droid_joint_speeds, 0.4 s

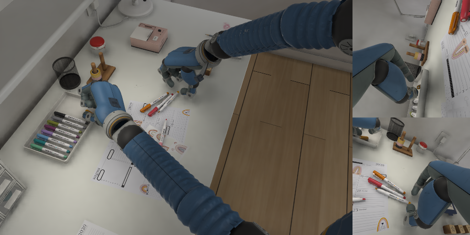R joints 136 -7 -25 99 -97 15 118, 773 -446 23, 2 3 -100, 93 -36 1, 17, tips 29 45 176, 31 106 178, 10 70 120, -19 64 106. L joints 98 -20 29 30 -13 5 -57, 1031 -232 51, 77 -1 -63, -32 85 -41, 9, tips 26 -50 198, 29 -100 200, 11 -70 120, -19 -65 106. Torso joints 20. Camera 530 281 897, 19 -55 -81, -94 -34 1

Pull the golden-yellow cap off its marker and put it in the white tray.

[0.15, 0.07, 0.01, 0.21, 1.01, 0.07, -1.14, 0.87, 0.000, 0.000, 0.000, 0.000, 0.000, 0.000, 0.000, 0.000, 0.000, 0.000, 0.000, 0.000, 0.11, 0.01, -0.06, 0.16, 0.07, 0.07, 0.03, 0.94, 0.000, 0.000, 0.000, 0.000, 0.000, 0.000, 0.000, 0.000, 0.000, 0.000, 0.000, 0.000, 0.001]
